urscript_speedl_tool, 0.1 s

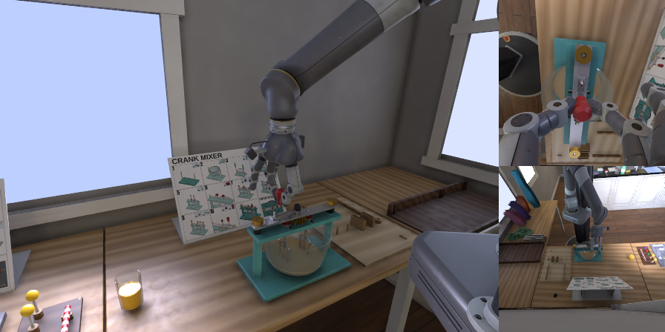R 84 297 635, 3 100 8, -49 -5 87, 13, tips 0 -19 175, 30 94 176, 0 17 177, -30 95 176. Base. Camera 1342, 0 32 95, 100 -1 0

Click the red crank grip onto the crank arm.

speedl(in_tool([0.022, 0.004, 0.007, 0.00, 0.00, 0.00]), a=5)
rq_move(254)
set_thumb([0.000, 0.000, 0.000])
set_index([0.000, 0.000, 0.000])
set_middle([0.000, 0.000, 0.000])
set_ring([0.000, 0.000, 0.000])
set_base([0.000, 0.000, 0.00])
